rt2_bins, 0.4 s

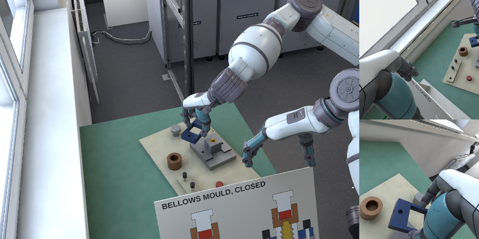R 843 -57 127, 1 1 -100, 81 -59 0, 34, tips 22 20 153, 21 94 155, 9 56 79. L 603 273 343, 0 0 -100, -100 0 0, 119, tips 21 14 152, 30 -130 154, 6 -130 154. Camera 728 901 998, 13 -75 -65, -99 -14 -4

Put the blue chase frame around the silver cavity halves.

0 92 131 123 128 128 58 214 128 128 128 128 128 128 128 128 128 128 128 128 128 128 128 0 128 128 128 128 128 128 128 128 128
